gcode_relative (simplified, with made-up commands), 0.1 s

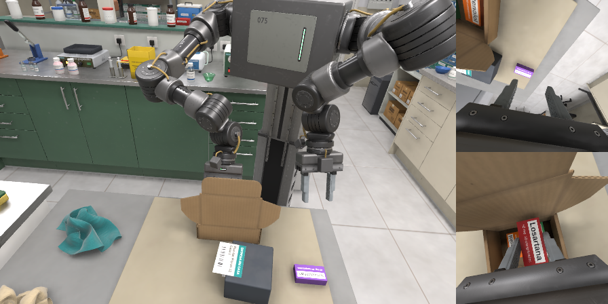R 518 14 112, 43 19 -88, 41 -91 0, 44. L 439 262 195, 33 24 -91, -58 81 0, 57. Camera 1036 288 682, -75 -38 -55, -47 88 4

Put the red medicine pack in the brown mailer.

T1 G91 G1 X-0.4 Y-0.2 Z-9.2 A0.0 B0.0 C0.0 S41.1
